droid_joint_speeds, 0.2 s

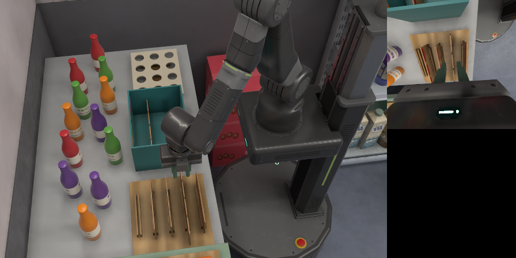R joints -40 32 106 -1 41 131, 401 200 148, 0 -1 -100, -100 0 0, 25. Torso joints 473. Base. Camera 453 873 1238, -8 -60 -79, -99 14 0

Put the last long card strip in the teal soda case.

[-0.09, 0.19, 0.01, 0.00, -0.20, 0.09, 0.77, 0.000, 0.000, 0.000, 0.00]
